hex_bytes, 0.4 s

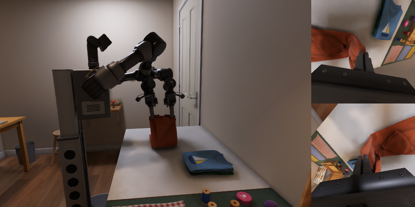R -25 270 1019, 12 90 -42, 15 41 90, 4. L 97 270 1030, 4 88 -47, 6 -47 -88, 4. Base. Camera 468, 0 18 98, 100 2 0

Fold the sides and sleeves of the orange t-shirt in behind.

84F9987C0800800800F8380965D7A57B7809803F9F800800800
